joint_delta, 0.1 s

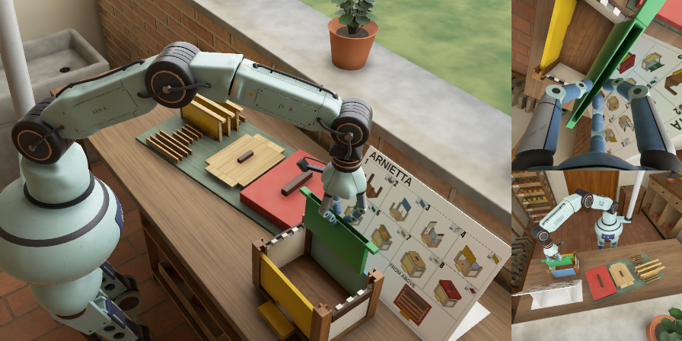R joints 35 50 51 2 75 -51, 543 -379 269, 0 -1 -100, 96 26 0, 19, tips 0 -16 147, 15 10 147, -15 10 147. Torso joints 315. Base. Camera 81 -1082 1131, 27 70 -66, 93 -36 0

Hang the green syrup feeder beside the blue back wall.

R502498520507478500485t500519489i491487494m509487493 B500500500
